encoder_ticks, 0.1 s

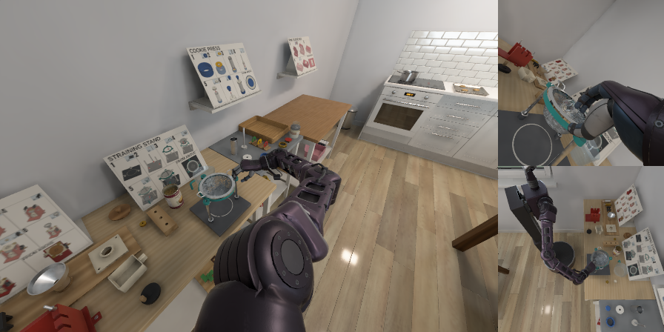R joints -55 54 50 59 -26 73 74, 225 -577 1003, 55 19 -81, 76 29 58, 26, tips 13 18 104, 20 56 105, 6 57 105, -8 34 53, -18 33 48. Torso joints 779. Base. Head -77 40. Camera 67 -87 1509, 17 -74 -65, -98 -22 0
1427,2668,2615,2724,1757,2874,2893,26,13,18,104,20,56,105,6,57,105,-8,34,53,-18,33,48,779,0,0,2048,1169,2505

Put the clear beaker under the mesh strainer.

1393,2664,2653,2705,1764,2912,2893,22,13,21,104,20,57,105,5,57,105,-9,33,55,-17,33,48,779,0,0,2048,1169,2505
